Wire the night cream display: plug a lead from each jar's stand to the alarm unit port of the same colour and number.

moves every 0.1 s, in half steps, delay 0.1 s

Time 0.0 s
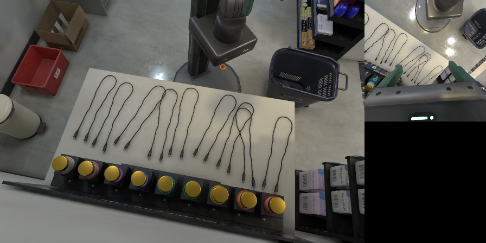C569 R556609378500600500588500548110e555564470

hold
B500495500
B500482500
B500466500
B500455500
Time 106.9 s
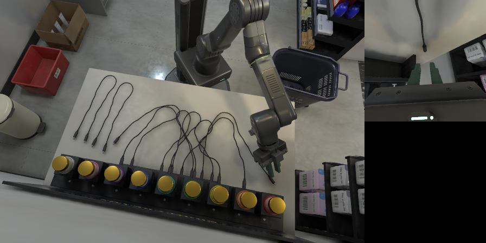C569 R589703275537571440585500553021e553628396

hold
hold
R504510498
R507522491
R512538484500498500500
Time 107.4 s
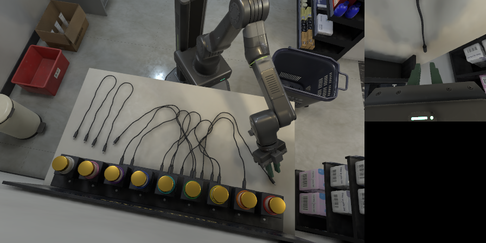C569 R589704275537571440585500553021e553628396

R514546482
R512548484
R507542491
R504530498
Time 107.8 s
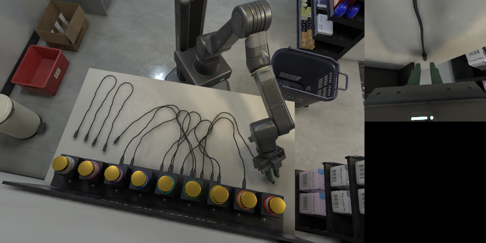C569 R592714271538571441584500554021e556632389

R500520500
R500508502
hold
R500498502
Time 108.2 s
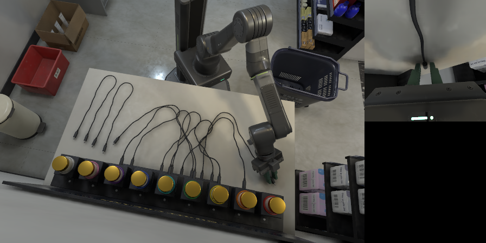C569 R592719270538571440584500554021e557634387

R498498502500500500479
hold
hold
hold
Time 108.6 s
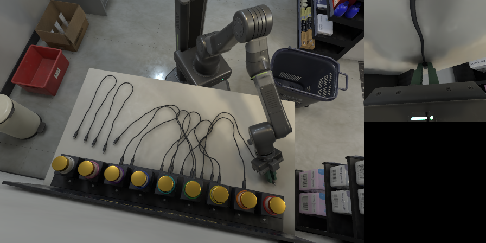C569 R592719270538571440584500554010e557634387

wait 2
R500488502500502500500
R501470506500508500500
R502454514500516500500
R498444520500526500500
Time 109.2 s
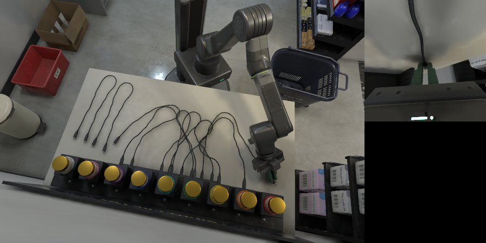C569 R592716271537571440586500552010e557633389

R490440519500534500500
R477440513498536500500
R470438506498538500500
R466438502500538500500
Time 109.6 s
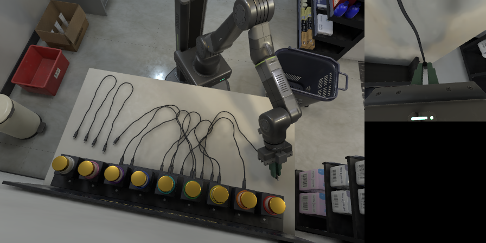C569 R590704274522571433595500531010e557628397

R464436498500538500500
R464438498500538500500
R465442490500536500500
R465448478498534500500
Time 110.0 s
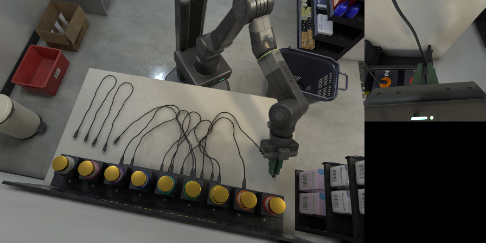C569 R582691274502571430600500504010e557627400

R472464469498528500500
R482482470500516500500
R491494479500508500500
R497496492
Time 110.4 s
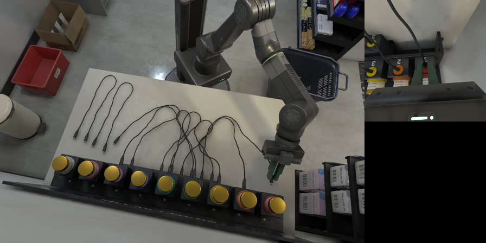C569 R577683268489571430599500484010e558629396

hold
hold
hold
R497508492
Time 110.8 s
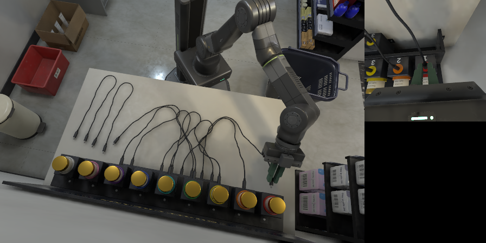C569 R576683266488571430598500483010e559630395

R496516484500498500500
R496514482
R496504484
R496498484
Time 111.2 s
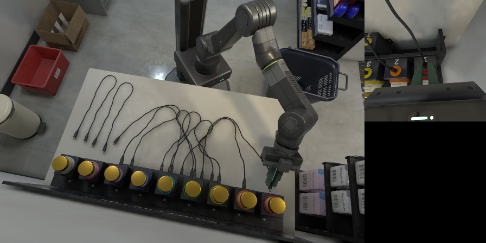C569 R576685263488571430599500484010e559631392

R494498483
R494500481
R491502477
R491504475
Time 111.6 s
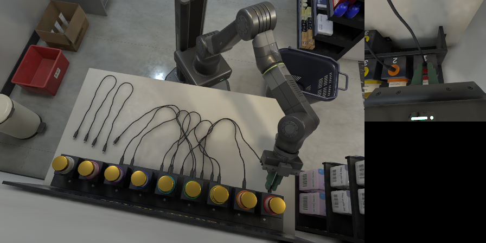C569 R575685260488571431599500484010e560633389

R492504481
R497502488
R500498496
R500498498
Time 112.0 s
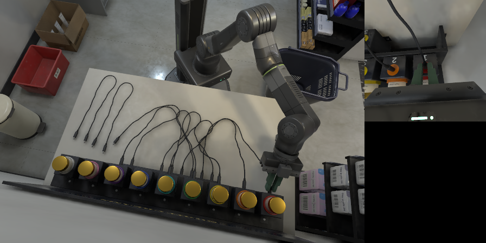C569 R575685260488572431599500484010e560634388

R500498498
hold
hold
R498498502500500500500
hold
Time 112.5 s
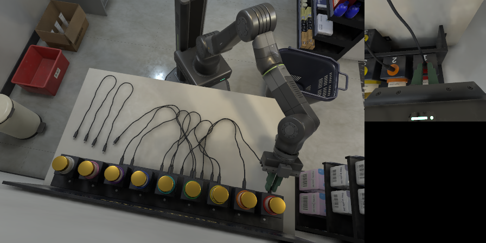C569 R575685260488572431599500483010e560634388

hold
hold
R500498502500500500511
hold
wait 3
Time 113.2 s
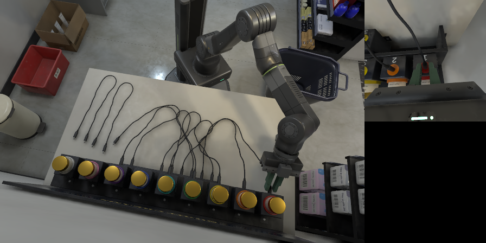C569 R575685260488572431599500484021e560634388

hold
R499492506498500500500
R502478514496500498500
R501458528
R498440549498500500500
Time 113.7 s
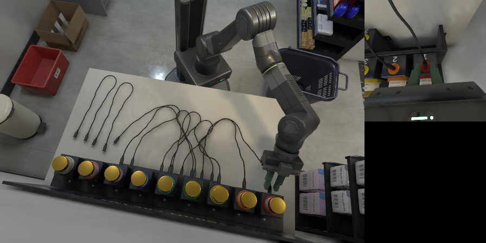C569 R575683261489571430599500484021e559633390

R479438561
R445460561498502500500
R418488552
R403506546
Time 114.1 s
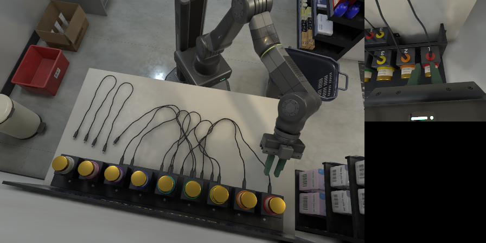C569 R570673272488570429599500483021e554626402

R400512542
R400514540
R400514540500502500500
R398514540
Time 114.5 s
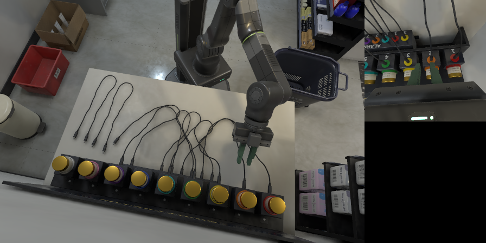C569 R549675281488570429599499483021e545621412

R400514540
R400514540
R400514540
R400514540502502500500
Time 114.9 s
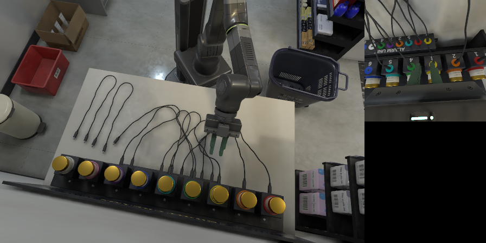C569 R527678289488569429598499482021e539619420

R400514540
R400514540500502502500
R400514540500502502500
R402514540
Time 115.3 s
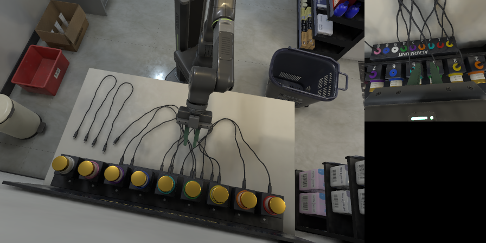C569 R505682297487570429598499482021e535618425

R400514538500502500500
R400514538
R400514540
R402514540500502502500
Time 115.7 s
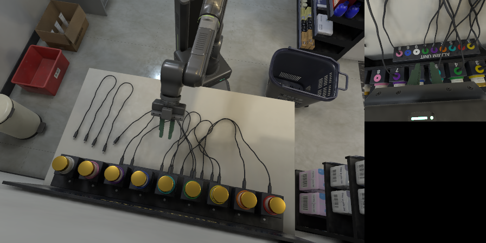C569 R483685305487570429598499481021e532618426

R402514540
R402514540
R402516538502502500500
R400514536
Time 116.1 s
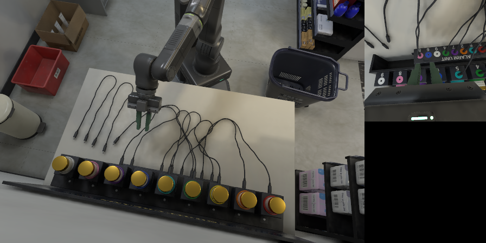C569 R461688313486570429598500480021e526619423

R399518530
R400522520
R398526508
R397528500
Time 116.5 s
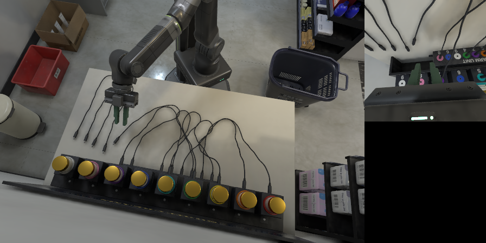C569 R439693319486570430598499480021e515621417

R399530498
R399530498
R403526496498502500500
R415524496
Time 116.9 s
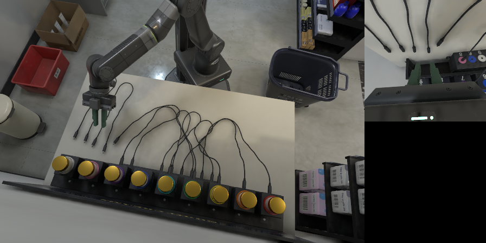C569 R416699319486570430598499480021e499629409

R431520498
R452512500
R474506499
R490500499
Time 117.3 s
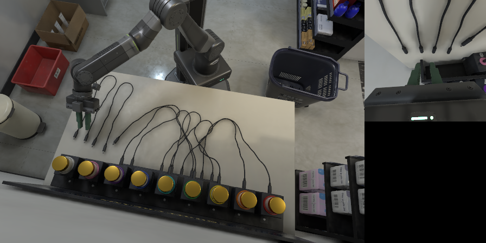C569 R401704318486570430598499479021e488636404

R498500500
hold
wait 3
R504498500
R506498499
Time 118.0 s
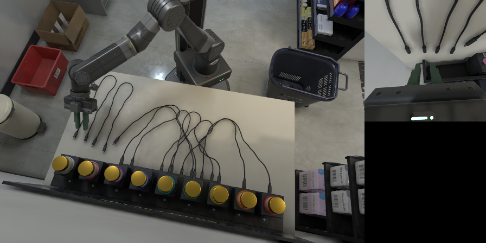C569 R399704318486570430598499479021e486637403

hold
hold
hold
R499516492502500502500
R496536482
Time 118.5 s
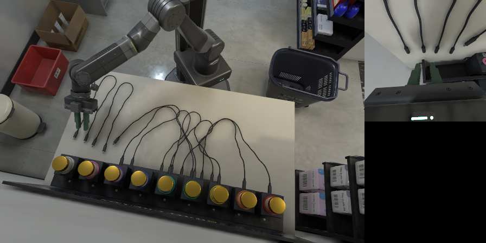C569 R400704317485570430598499479021e487637403

R493552475502500500500
R493556477
R498548484
R501532494500500502500
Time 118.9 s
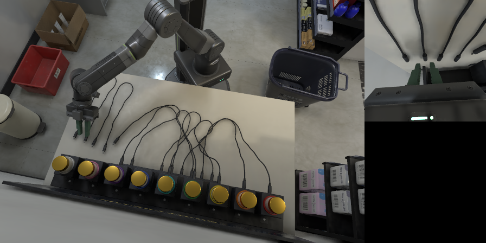C569 R398714313485571431598500479021e483641399

R502514500
hold
hold
R500498502500500500479
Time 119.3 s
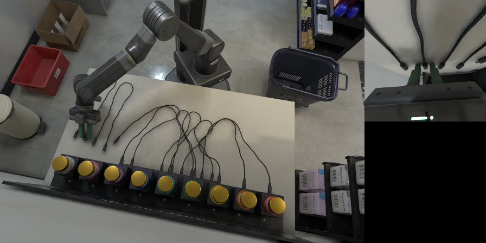C569 R398719312485571431598501479021e482643397

hold
hold
R502498500
hold
hold
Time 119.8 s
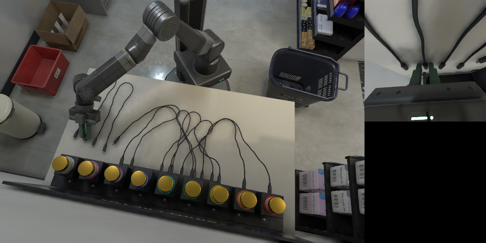C569 R398719312485571431598500479011e482643397

R502496500
R502478500
R504456502
R513430505500498500500
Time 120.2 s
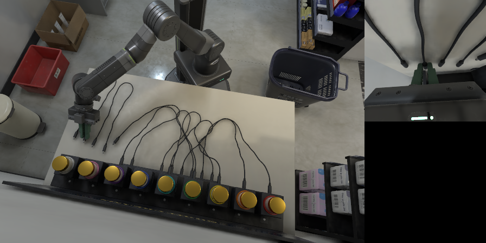C569 R398716312485571431598501479010e482642398

R527414505
R558426511
R587450518
R603466522500498500500
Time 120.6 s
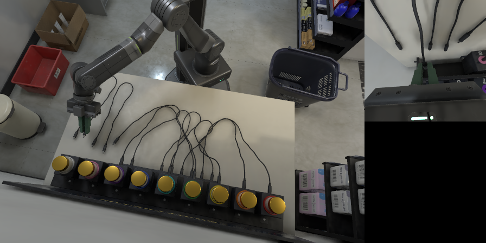C569 R407701314485571431598500480010e490636402

R605472522
R607474521
R607474519
R606474511
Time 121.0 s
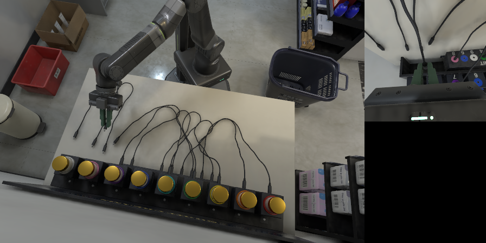C569 R429695319486571431598501480010e507625412

R607474501502498500500
R605474481
R598474464500498498500
R595476452
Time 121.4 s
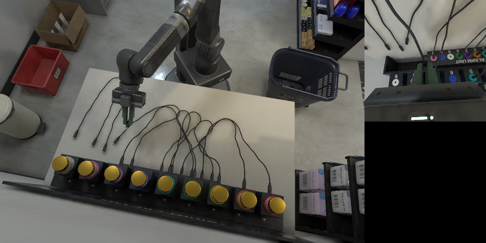C569 R452689317486571431598501481010e521620421

R593480449500498500500
R578498444
R558518443
R532538448
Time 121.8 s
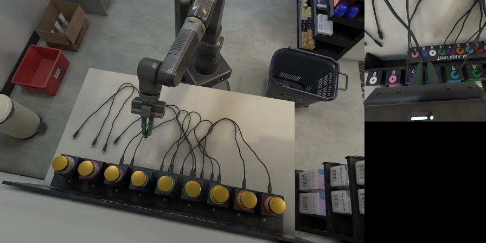C569 R469688306487571431598501482010e527619421

R513546456
R503550461
R502548464
R502548464
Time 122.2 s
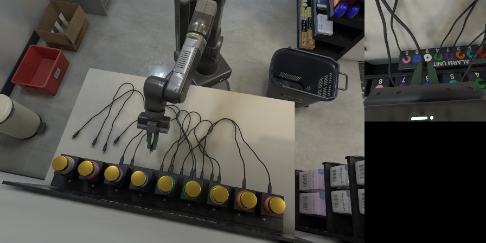C569 R472698296487571431598500482010e525621412

R502546466
R501538474
R502526482
R501512492
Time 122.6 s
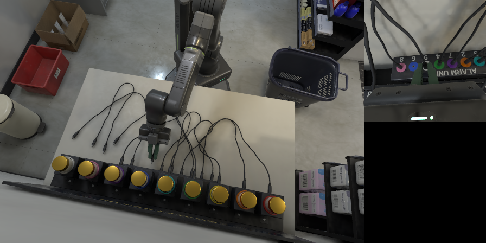C569 R472707289487571431598500482010e523625403

hold
hold
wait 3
R500498504
hold
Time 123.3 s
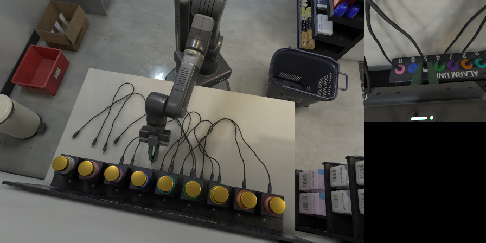C569 R472708288487571431598500482010e522626401

R500498502
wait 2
R499506494498498500500
R498512486
R498508482498498500500
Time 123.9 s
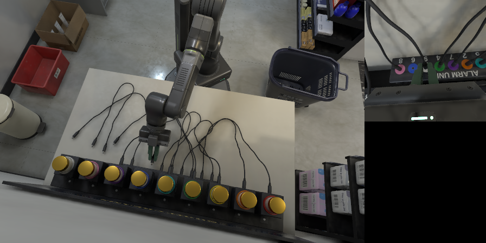C569 R472709288488571431599500483010e522626400

R500500482
R498498484
R498498482
R498500480
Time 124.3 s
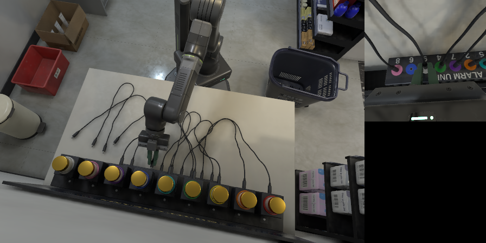C569 R472710284488570430599500484011e521628397

R497500476
R499502474
R499502478
R499498490
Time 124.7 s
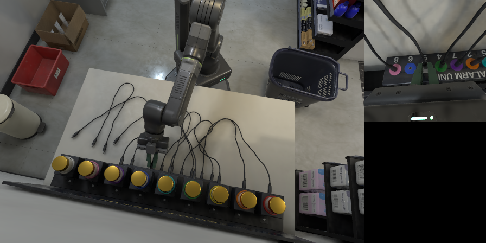C569 R471710281489572431599500484011e520629394

R500498498
R500498500
hold
hold
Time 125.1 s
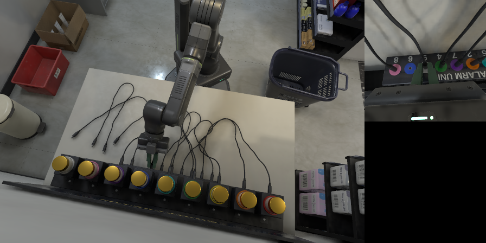C569 R471710281488571430599500484011e520629395

R502498502500500500500
hold
hold
hold
R500498502500500500510
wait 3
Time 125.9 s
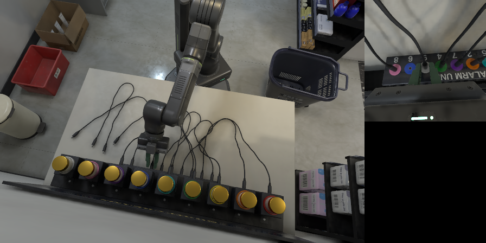C569 R471710281488571430599500484021e520629395

R501492506
R500478514498500500500
R499460526
R501440544
